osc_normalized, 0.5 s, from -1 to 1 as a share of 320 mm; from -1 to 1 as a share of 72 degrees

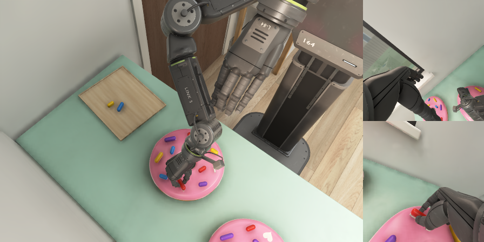R 597 -135 882, 8 17 -98, 91 -41 0, 3, tips 13 28 104, 14 48 106, 6 38 53, -8 36 47, -18 35 43. L 515 -90 1325, 0 0 -100, -100 0 0, 81, tips 13 10 103, 18 -89 104, 3 -90 105, -11 -90 102, -24 -88 86. Base. Camera 783 14 1683, -38 -31 -87, -63 77 1

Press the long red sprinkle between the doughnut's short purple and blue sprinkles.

[0.001, 0.003, -0.032, 0.000, 0.000, -0.003, 1.00, 0.000, 0.000, 0.000, 0.000, 0.000, 0.000, 0.000, 0.000, 0.000, 0.000, 0.000, 0.000, 0.000, 0.000, 0.000, 0.001, 0.002, 0.000, 0.000, 0.000, 0.000, -1.00, 0.000, 0.000, 0.000, 0.000, 0.000, 0.000, 0.000, 0.000, 0.000, 0.000, 0.000, 0.000, 0.000, 0.000, 0.000, 0.000, 0.000, 0.000]
